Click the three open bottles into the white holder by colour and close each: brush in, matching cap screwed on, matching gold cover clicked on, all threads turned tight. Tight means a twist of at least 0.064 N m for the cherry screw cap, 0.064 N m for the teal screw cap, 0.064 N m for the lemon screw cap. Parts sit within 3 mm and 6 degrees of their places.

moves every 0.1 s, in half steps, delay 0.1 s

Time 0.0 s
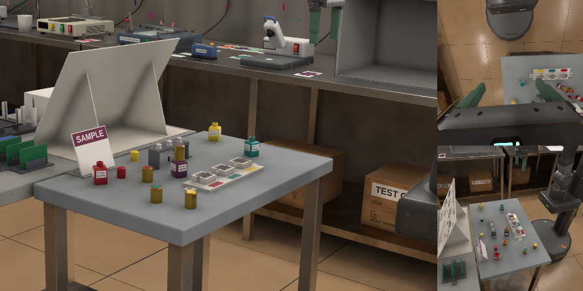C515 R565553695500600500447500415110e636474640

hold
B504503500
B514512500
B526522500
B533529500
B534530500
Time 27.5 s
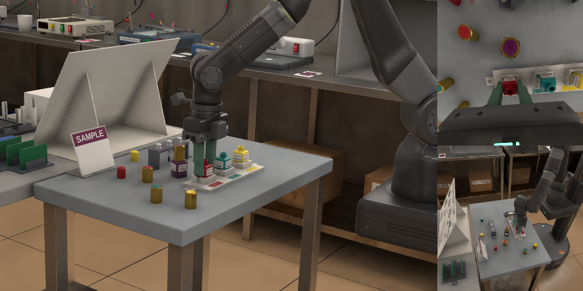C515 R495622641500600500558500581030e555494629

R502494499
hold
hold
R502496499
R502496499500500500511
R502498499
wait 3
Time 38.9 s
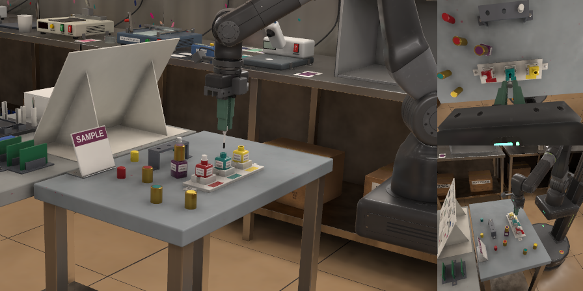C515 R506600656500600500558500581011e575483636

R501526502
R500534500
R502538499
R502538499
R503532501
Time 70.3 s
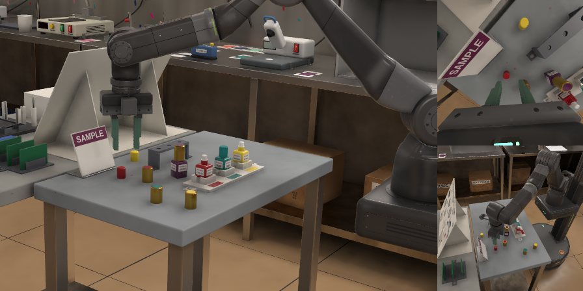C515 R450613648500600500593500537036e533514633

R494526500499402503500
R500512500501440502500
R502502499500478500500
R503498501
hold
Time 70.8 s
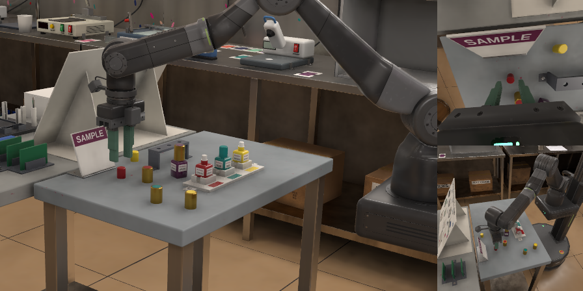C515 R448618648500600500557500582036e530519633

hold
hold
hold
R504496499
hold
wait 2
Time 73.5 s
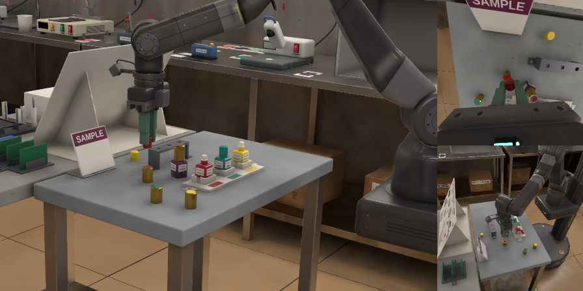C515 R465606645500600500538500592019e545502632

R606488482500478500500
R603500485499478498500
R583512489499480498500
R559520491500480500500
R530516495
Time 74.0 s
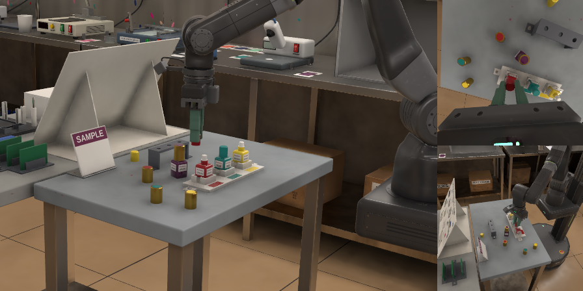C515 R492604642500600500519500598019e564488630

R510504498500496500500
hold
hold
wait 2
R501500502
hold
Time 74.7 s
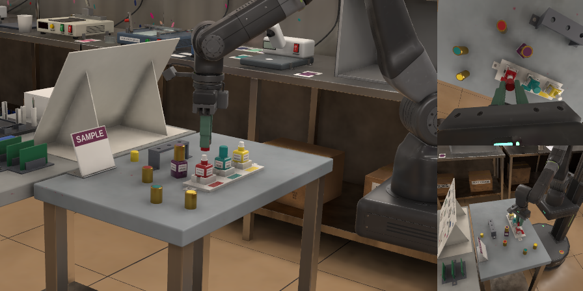C515 R495606641500600500513500599019e565487630

hold
hold
R502506499
R502514499
R501524502
R503528501
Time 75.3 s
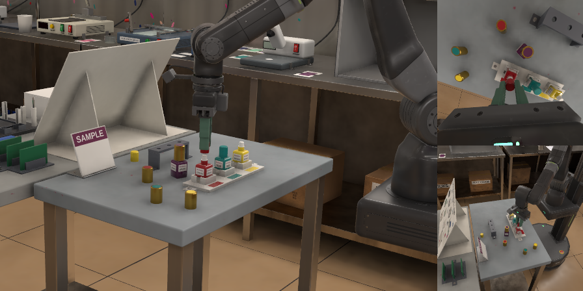C515 R495608641500600500513500599019e564488630

R503524501
R503512501500508500500
R503506501500546500500
R502502499500588500500
R502502499500608500500
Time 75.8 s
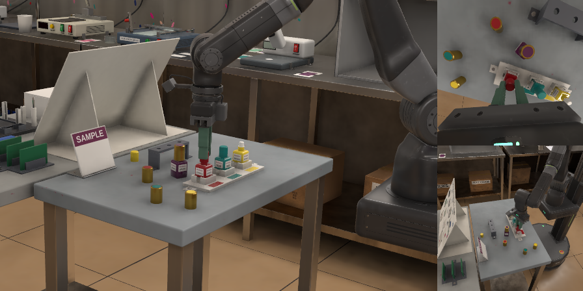C515 R495613641500600500527500596019e561490630

R502502499500612500500
R502502499500612500500
R502502499500612500500
R500502500500612500500
R501502502500612500500
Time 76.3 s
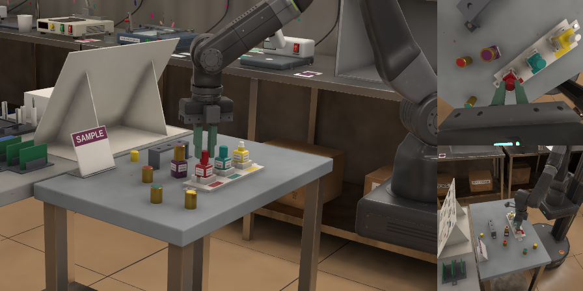C515 R495613641500600500597500526019e561490630

R501502502500612500500
R501502502500612500500
R500502500500612500500
R501502502500612500500
R501502502501612502500
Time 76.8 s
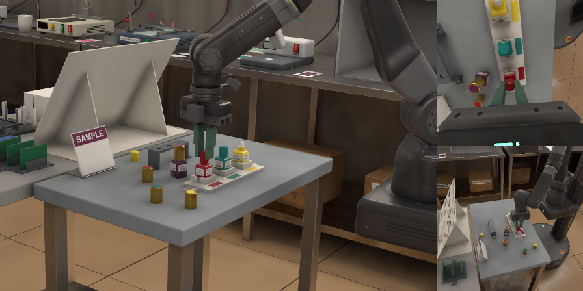C515 R495613641500600500571500430019e561490630

R501502502501612502500
R501502502500612500500
R503502501500612500500
R503502501500612500500
R503502501500612500500
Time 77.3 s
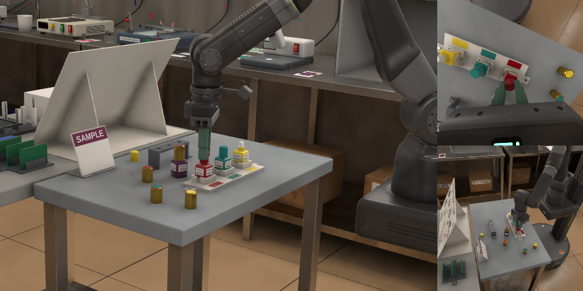C515 R495613641500600500475500403019e561490630

R503502501500612500500
R503502501500612500500
R503502501500612500500
R503502501500612500500
R503502501500612500500
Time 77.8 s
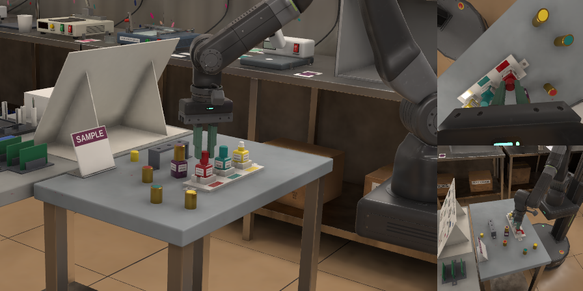C515 R495613641500600500404500474019e561490630

R503502501500612500500
R503502501500612500500
R503502501500612500500
R502502499500612500500
R502502499500604500510
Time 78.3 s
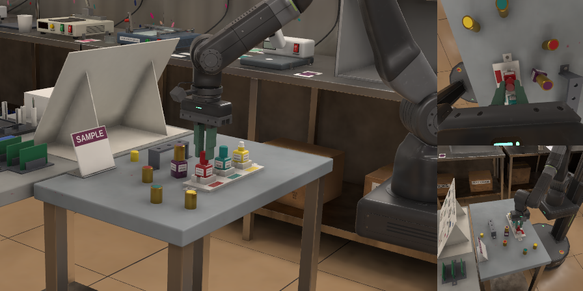C515 R495613641500600500429500570019e561490630

R502502499500566500509
R503500501500524500500
R503500501500504500500
hold
hold
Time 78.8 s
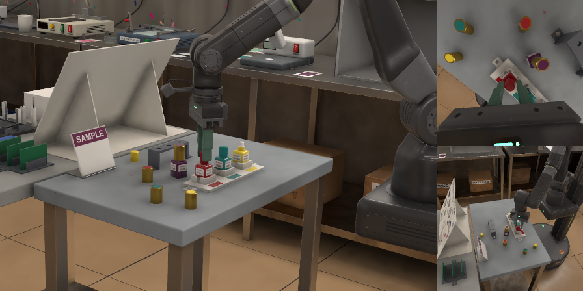C515 R495614641500600500472500596028e560490630

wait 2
R502500499501454502500
R500500500501408502500
R500498500500390500500
R503498501500388500500
R503498501500388500500
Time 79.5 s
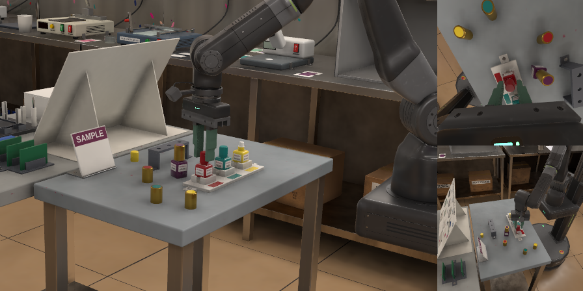C515 R495614641500600500426500567028e560490630

R503498501500388500500
R502498499500388500500
R502498499500388500500
R503498501500388500500
R503500501500388500500
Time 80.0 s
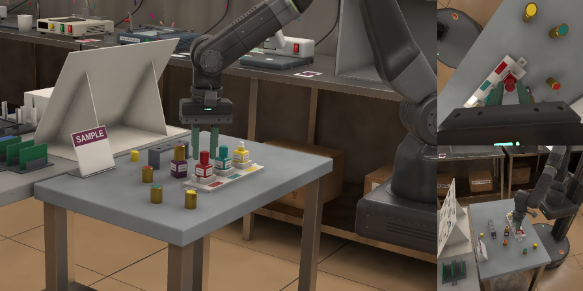C515 R495613641500600500405500469028e560490630

R503500501500388500500
R502498499500388500500
R503498501500390500500
R503498501500390500500
R503498501500388500500
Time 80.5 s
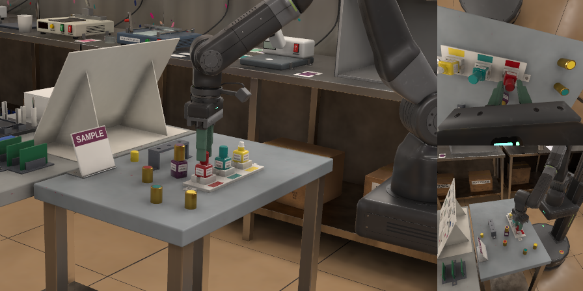C515 R495614641500600500479500402028e560490630

R502498499500388500500
R502498499500388500500
R503500501500388500500
R503500501500388500500
R503498501500388500500
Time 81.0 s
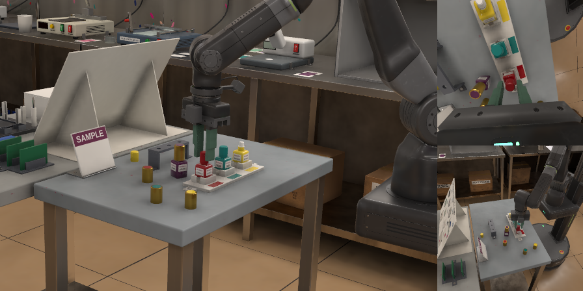C515 R495614641500600500574500433028e560490630

R502498499500388500500
R502498499501388502500
R503498501501388502500
R503498501500388500500
R503498501500388500500
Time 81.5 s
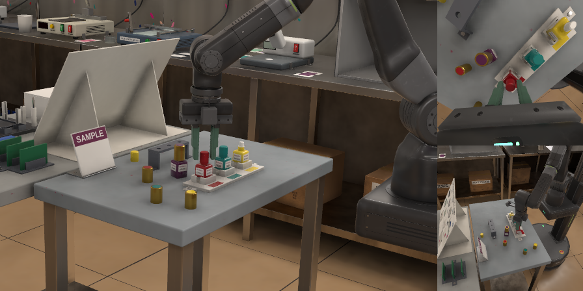C515 R495614641500600500595500531028e561490630

R503498501500390500500
R503498501500390500500
R502500499500398500487
R502500499500436500500
R503498501500474500500
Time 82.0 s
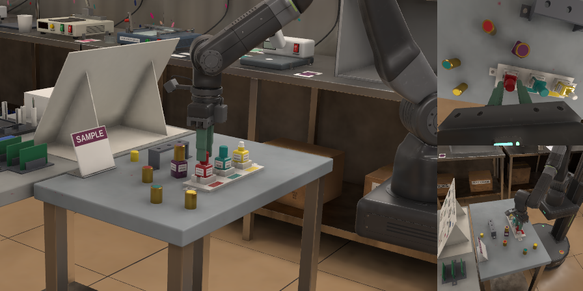C515 R495614641500600500524500597028e560490630

hold
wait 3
R502498499500500500494
hold
hold
R503498501500548500500
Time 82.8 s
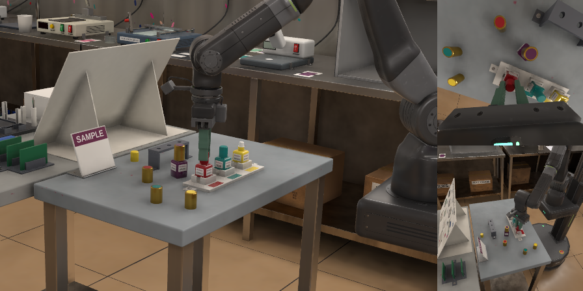C515 R495614641500600500513500599019e560490630

R503498501500594500500
R503500501500610500500
R502500499500610500500
R502500499500612500500
R502500499500612500500
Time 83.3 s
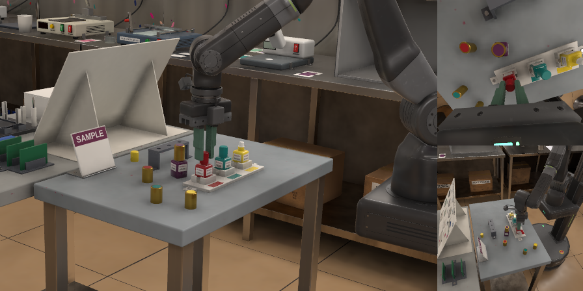C515 R495614641500600500584500555019e560490630

R502500499500612500500
R502500499500612500500
R502500499500612500500
R502500499500612500500
R502500499500612500500
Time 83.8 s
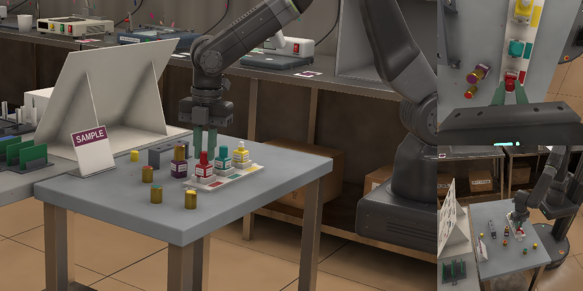C515 R495614641500600500589500455019e560490630

R502500499500612500500
R502500499500612500500
R502500499500612500500
R502500499500612500500
R500500500500612500500
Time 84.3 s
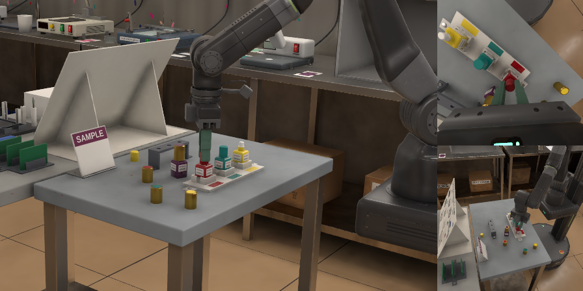C515 R495614641500600500505500400019e560490630

R500500500500612500500
R500500500501612502500
R501500502501612502500
R501500502500610500500
R503498501500610500500
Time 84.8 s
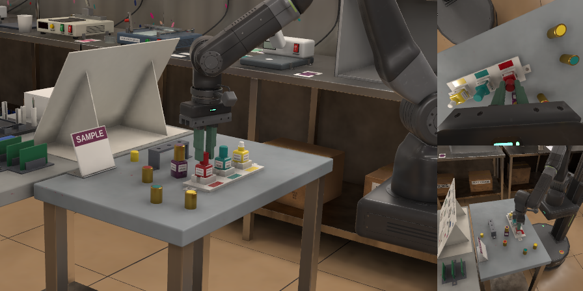C515 R495614641500600500416500445019e560490630

R502498499501612502500
R502498499501612502500
R503500501500612500500
R503500501500612500500
R503500501501612502500
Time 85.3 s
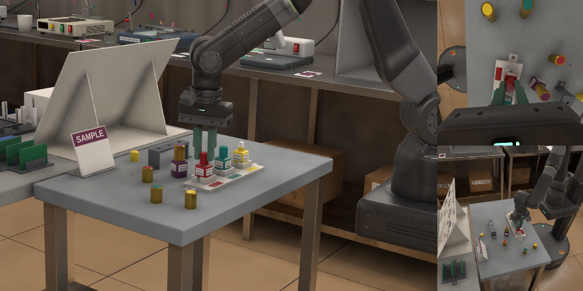C515 R495614641501600500411500545019e560491630

R503498501501610502500
R503498501500602500510
R503498501500566500509
R503498501501526502500
hold
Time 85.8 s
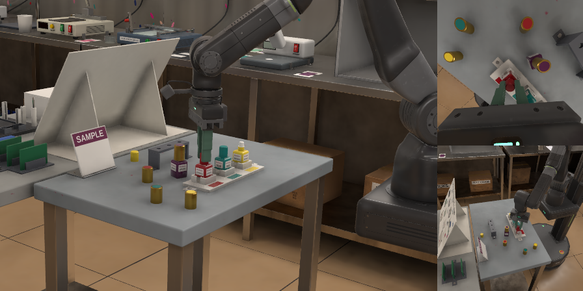C515 R495614641500600500471500596019e560491630

R503498501500500500500
hold
hold
hold
hold
R502498499500454500500
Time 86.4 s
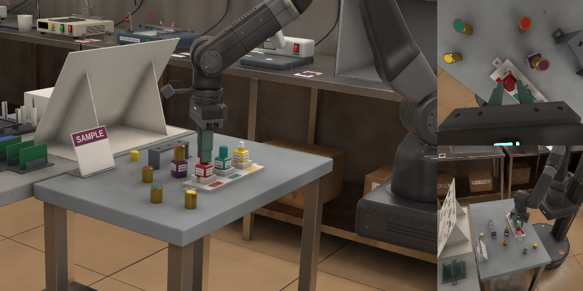C515 R495614641500600500472500596028e560490630

R502498499500406500500
R502500499500388500500
R503500501500388500500
R503498501500388500500
R503498501500390500500
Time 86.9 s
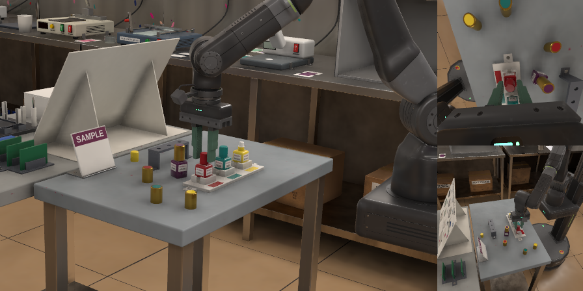C515 R495614641500600500414500550028e560491630

R503498501500390500500
R502498499500388500500
R502498499498388501500
R503498501500398500486
R503498501500436500500
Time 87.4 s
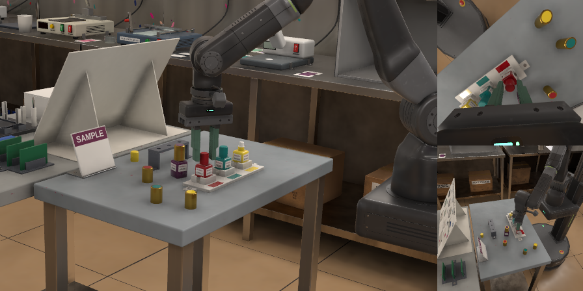C515 R495614641500600500413500451028e560490630

R502498499500474500500
hold
hold
R503500501500502500494
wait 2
R502500499500546500500
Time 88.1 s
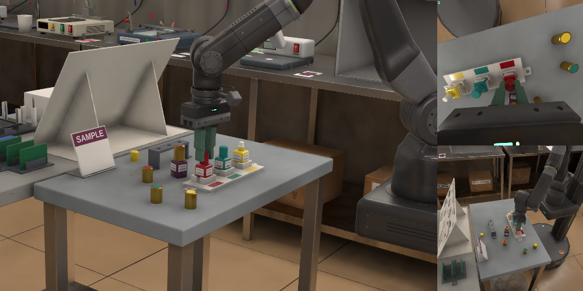C515 R495614641500600500431500428019e560490630

R502500499500592500500
R502500499500610500500
R503500501500612500500
R503500501500612500500
R503500501500612500500
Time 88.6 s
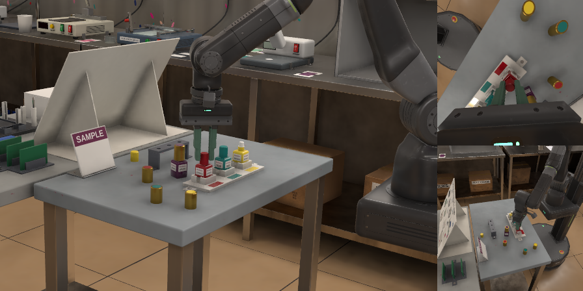C515 R495614641500600500400500494019e560491630

R502500499501612502500
R502500499501612502500
R503498501500612500500
R503498501500604500511
R503498501500566500500
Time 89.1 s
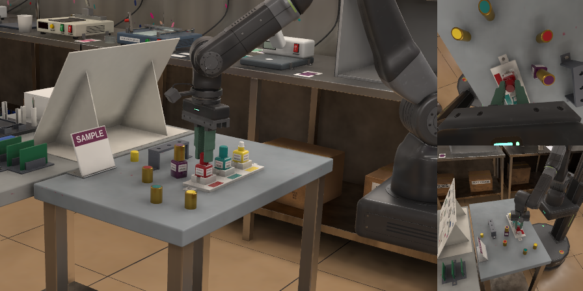C515 R495614641500600500445500583020e560491630

R502498499500526500500
hold
hold
hold
hold
